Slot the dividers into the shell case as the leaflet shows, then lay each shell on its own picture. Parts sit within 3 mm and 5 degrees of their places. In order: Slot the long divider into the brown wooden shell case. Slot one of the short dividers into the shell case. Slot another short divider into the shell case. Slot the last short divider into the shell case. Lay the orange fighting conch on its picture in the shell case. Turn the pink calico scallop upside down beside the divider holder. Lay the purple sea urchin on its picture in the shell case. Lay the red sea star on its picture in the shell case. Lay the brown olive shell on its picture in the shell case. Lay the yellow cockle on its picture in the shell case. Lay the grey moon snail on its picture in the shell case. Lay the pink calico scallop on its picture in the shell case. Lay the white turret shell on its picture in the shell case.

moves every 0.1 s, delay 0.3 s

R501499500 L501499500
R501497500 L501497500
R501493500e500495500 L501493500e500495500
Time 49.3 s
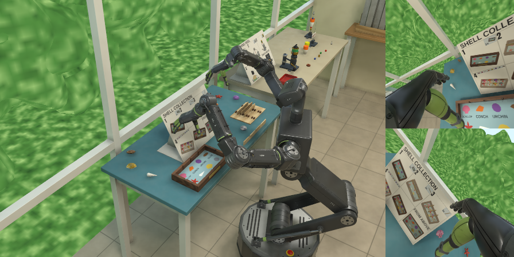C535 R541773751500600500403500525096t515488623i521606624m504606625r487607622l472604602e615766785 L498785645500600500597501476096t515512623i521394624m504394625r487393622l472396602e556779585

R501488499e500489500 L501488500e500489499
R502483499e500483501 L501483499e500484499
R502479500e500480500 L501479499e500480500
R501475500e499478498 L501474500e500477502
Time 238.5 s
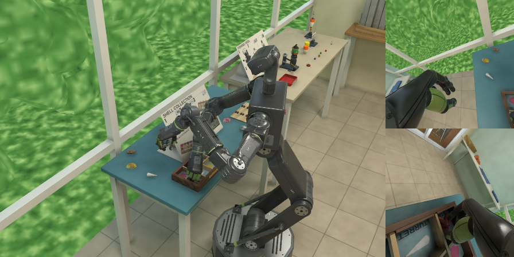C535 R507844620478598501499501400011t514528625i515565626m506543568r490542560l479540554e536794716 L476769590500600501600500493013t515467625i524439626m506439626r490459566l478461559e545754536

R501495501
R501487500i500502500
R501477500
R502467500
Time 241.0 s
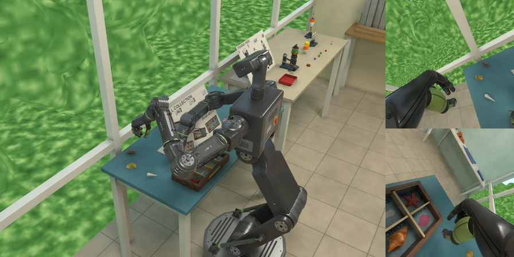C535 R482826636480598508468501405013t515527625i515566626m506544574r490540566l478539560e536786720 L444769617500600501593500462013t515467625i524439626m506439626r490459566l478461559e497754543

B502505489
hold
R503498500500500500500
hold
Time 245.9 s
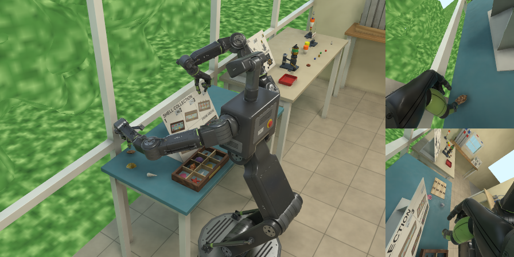C535 R520768720505599491576502565013t514527625i515566626m506544574r490540566l478539560e566704734 L416834682499600500503500400019t515477624i515429625m506456575r491460566l479461559e460778600

R526500544502466502500e558516531
R526501543501466502500e563524529
R527500543501467502500e567536528
R527499543501467502500
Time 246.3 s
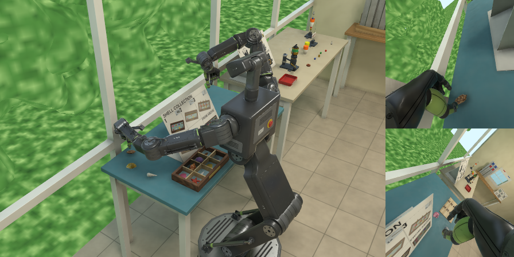C535 R531768739505600497534501594013t514527625i515566626m506544574r490540566l478539560e588703745 L416834682499600500503500400019t515477624i515429625m506456575r491460566l479461559e460778599

R526499543501467503500
R525500541500467502500
R524500538500469502500
R519499531501475502500
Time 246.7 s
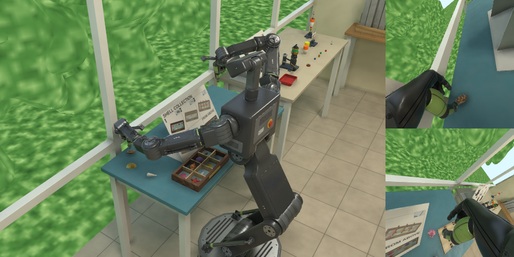C535 R542768758503600499484501599013t514527625i515566626m506544574r490540566l478539560e618718756 L416834682499600500503500400019t515477624i515429625m506456575r491460566l479461559e460778600

R514499522501482501500
R508499513500489500500
R504499506500494500500
R502499501
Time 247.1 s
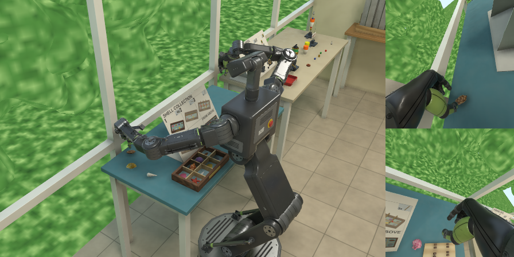C535 R552768775500600500443500582013t514527625i515566626m506544574r490540566l478539560e640740757 L416834682499600500503500400019t515477624i515429625m506456575r491460566l479461559e460778600

L501499499
hold
hold
hold
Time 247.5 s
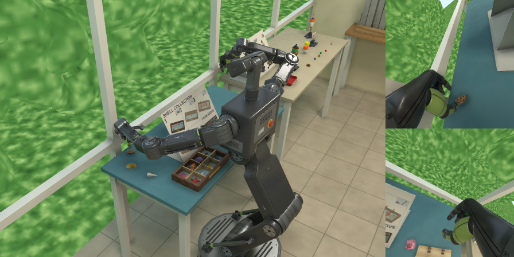C535 R554769779500600500434500575013t514527625i515566626m506544574r490540566l478539560e644744757 L416834682499600500503500400019t515477624i515429625m506456575r491460566l479461559e460778600

hold
R500499498
hold
R500499498
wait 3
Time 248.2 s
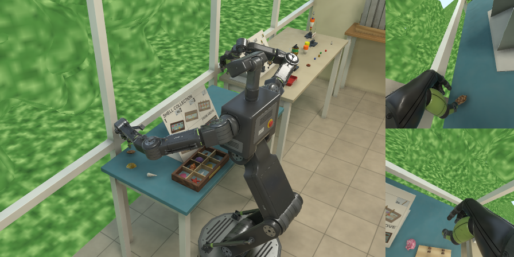C535 R554769779500600500434500575013t514527625i515566626m506544574r490540566l478539560e643744757 L416834682499600500503500400019t515477624i515429625m506456575r491460566l479461559e460778600

L500508498
L500518498500499500500
L501524498
L500524498501499500500
L500517498
L501509499
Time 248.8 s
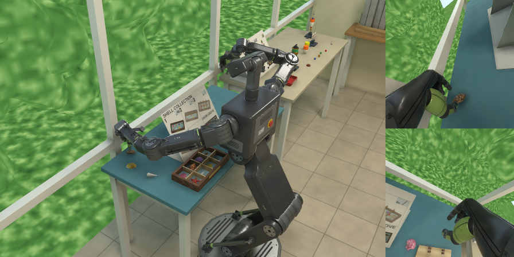C535 R554769779500600500434500575013t514527625i515566626m506544574r490540566l478539560e643744757 L416838682499600499503499400019t515477624i515429625m506456575r491460566l479461559e461780600

L501503500
hold
hold
hold
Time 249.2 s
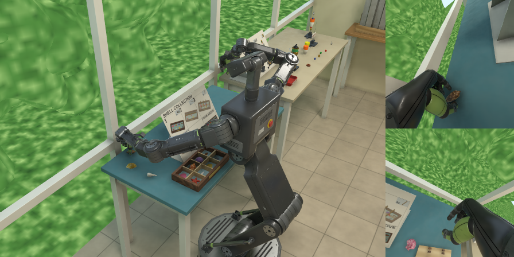C535 R554769779500600500434500575013t514527625i515566626m506544574r490540566l478539560e643744757 L416846682499600500504500400019t515477624i515429625m506456575r491460566l479461559e462784601

hold
L501498499
hold
hold
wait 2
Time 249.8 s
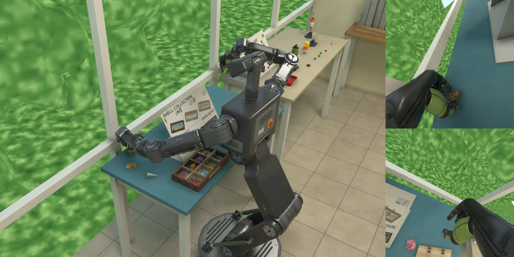C535 R554769779500600500434500575013t514527625i515566626m506544574r490540566l478539560e643744757 L416847682499600500504500400019t515477624i515429625m506456575r491460566l479461559e462784602

L501500499
L501501499
L501502499
L500502499
L500502499
hold
L500499499
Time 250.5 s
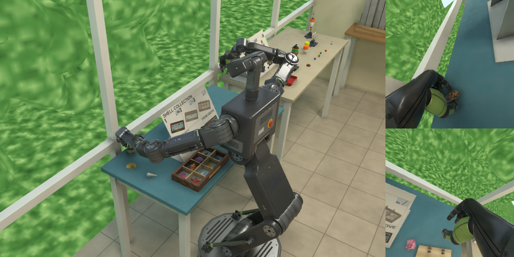C535 R554769779500600500434500575013t514527625i515566626m506544574r490540566l478539560e643744757 L416847682499600500504500400019t515477624i515429625m506456575r491460566l479461559e462784602

hold
hold
L501499499
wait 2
Lt500499500
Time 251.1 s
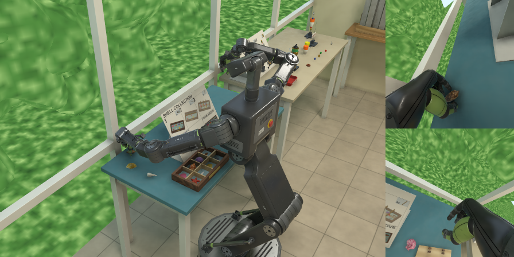C535 R554769779500600500434500575013t514527625i515566626m506544574r490540566l478539560e643744757 L416848682499600500504500400020t515477624i515429625m506456575r491460566l479461559e462785602

L500498498t500495500i500504500
L500496498
Lt500496500
Lt500496500i500504500
hold
Lt500496500i500504500
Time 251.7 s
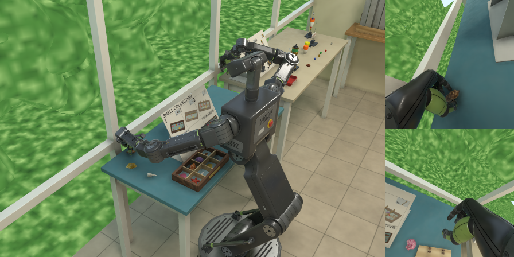C535 R554769779500600500434500575013t514527625i515566626m506544574r490540566l478539560e643744757 L416847682499600500504500400014t515473624i516432625m506456575r491460566l479461559e462784602

Lt500496500i500504500
Li500504500
Lt500499500i500501500
Lt500495498i500505498m500500498r499500498l500499499
Lt501493498i501506498m500500497r499500497l500500497
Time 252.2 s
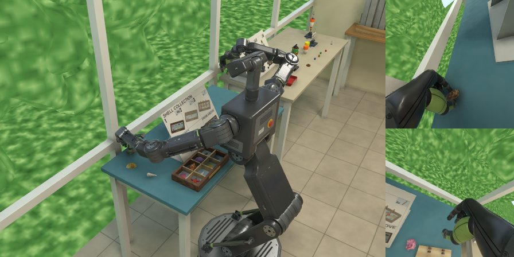C535 R554769779500600500434500575013t514527625i515566626m506544574r490540566l478539560e643744757 L416847682499600500504500400008t515469624i516436626m506456575r491460566l479461559e462784602

Lt501492498i501508498
Lm500500497r500500497l501500497
Lm500500497r500500497
Lm500500497l501499498
Lm500500497r500500497l500500498
L501498499
L501490499m500500497r500499497l500499498
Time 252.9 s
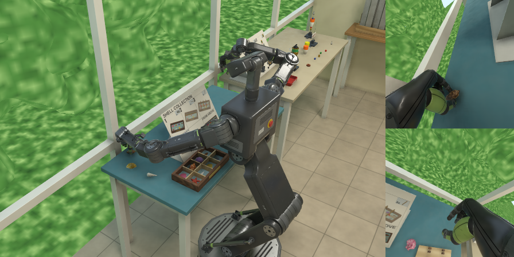C535 R554769779500600500434500575013t514527625i515566626m506544574r490540566l478539560e643744757 L416847682499600500504500400007t515468624i515437625m506456570r490460562l479461556e462784602

L500480499
L501469498
L505462495500501500500m500500498r500499499l500499499
L519467487500504499500
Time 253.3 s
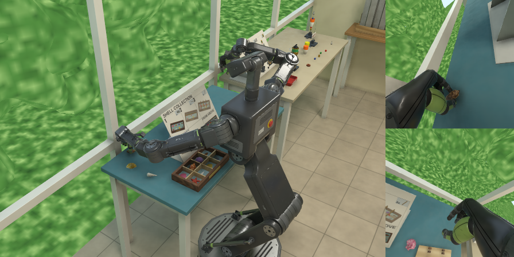C535 R554769779500600500434500575013t514527625i515566626m506544574r490540566l478539560e643744757 L416844682499600500504500400007t515468624i515437625m507456567r490459559l479460553e462784601

L533477476500507499500
L543486468500509500500e506490455
L548491466500510500500
L550494465500511499500
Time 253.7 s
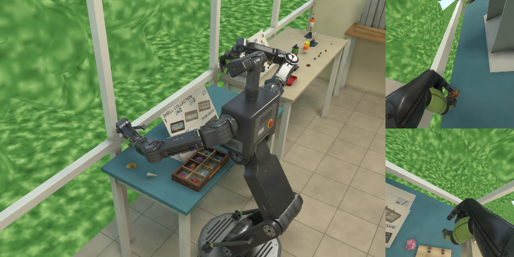C535 R554769779500600500434500575013t514527625i515566626m506544574r490540566l478539560e643744757 L421831678499600500500500400007t515468624i515437625m507456565r490458558l478459552e460778594

L550495466500511499500
L549495466500511499500
L549495466500511498500
L551494467500512498500
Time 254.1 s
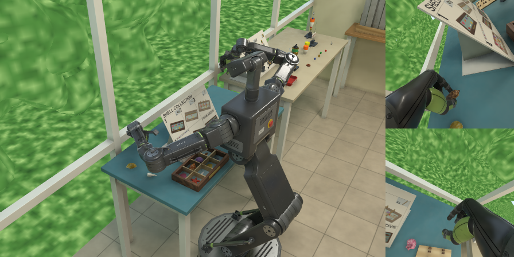C535 R554769778500600500434500575013t514527625i515566626m506544574r490540566l478539560e643744757 L442827663498600500485500401007t515468624i515437625m507456564r490458558l478459552e465774574

L552494469500514499500
L554496474500519499500
L555497480500523499500
L554498490500528499500
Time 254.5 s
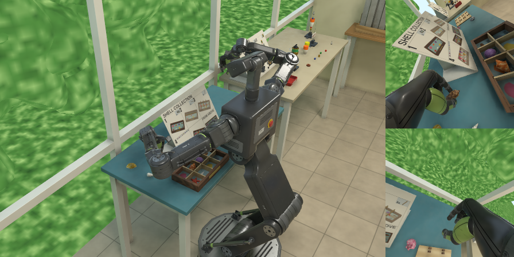C535 R554769779500600500434500575013t514527625i515566626m506544574r490540566l478539560e643744757 L463825649499600500468500405007t515468624i515437625m507456564r490458558l478459552e472769557

L551499499500532499500e489508515
L545501509500533499500
L539502516500534499500
L533503521500534499500
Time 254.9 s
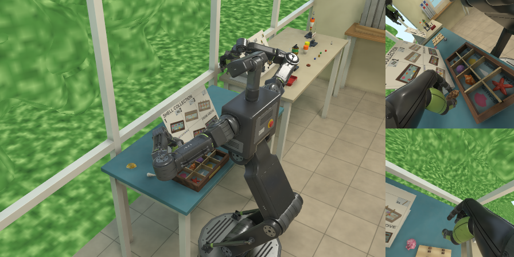C535 R554769778500600500434500575013t514527625i515566626m506544574r490540566l478539560e643744757 L487824642499600500436500423007t515468624i515437625m507456564r490458558l478459552e476765551

L529503525500533500500
L527503528500533500500
L525504529500533500500
L524504530500533500500e493513571
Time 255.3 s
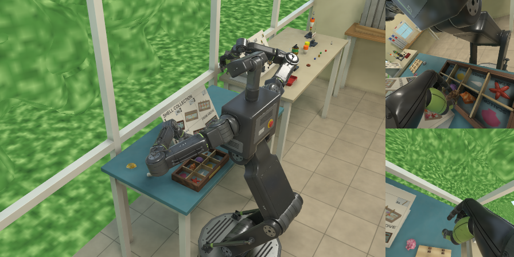C535 R554769779500600500434500575013t514527625i515566626m506544574r490540566l478539560e643744757 L503825650500600500406500465007t515468624i515437625m507456564r490458558l478459552e467775568

L524504530500532500500
L524504529500531500500
L523506526501530500500
L518510520501524500500
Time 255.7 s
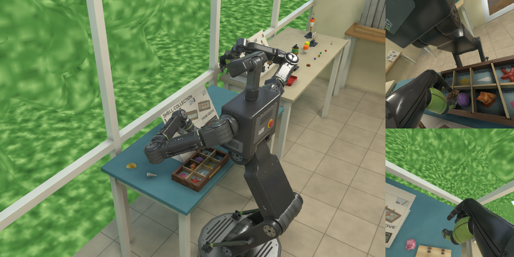C535 R554769779500600500434500575013t514527625i515566626m506544574r490540566l478539560e643744757 L514827663500600500401500515007t515468624i515437625m507456564r490458558l478459552e462784599

L512512513500516500500
L506510506500508500500
L502507501
L500503499501500500500
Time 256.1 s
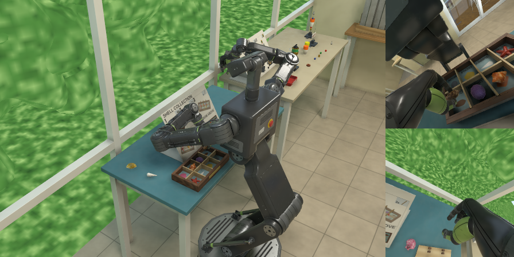C535 R554769779500600500434500575013t514527625i515566626m506544574r490540566l478539560e643744757 L523831674500600500415500553007t515468624i515437625m507456564r490458558l478459552e467787625

Lt500493498
hold
hold
L500504499501501500500
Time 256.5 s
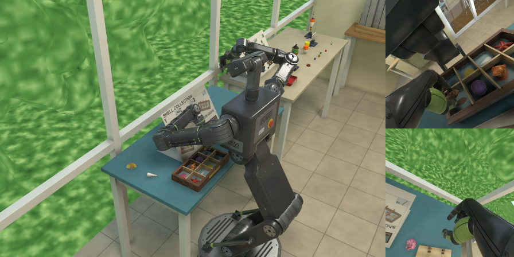C535 R554769779500600500434500575013t514527625i515566626m506544574r490540566l478539560e643744757 L524834675500600500417500556007t515468624i515437625m507456564r490458558l478459552e469789629

L500509499
L500513498501501500500
L500514498
L500513499
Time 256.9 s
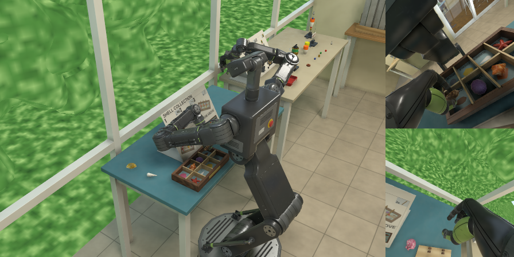C535 R554769779500600500434500575013t514527625i515566626m506544574r490540566l478539560e643744757 L524836676500600501418500557007t515468624i515437625m507456564r490458558l478459552e469789629

L500511499
L500508499
L500505499
L501503499
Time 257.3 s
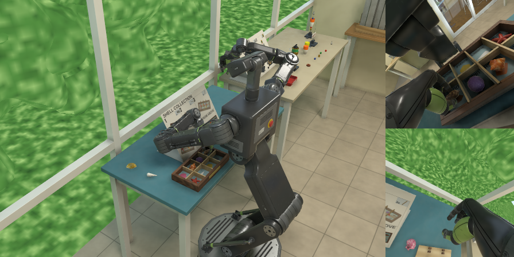C535 R554769779500600500434500575013t514527625i515566626m506544574r490540566l478539560e643744757 L524842676500600501418499558007t515468624i515437625m507456564r490458558l478459552e470792628

L501502498
hold
hold
Lt500495499i501505499
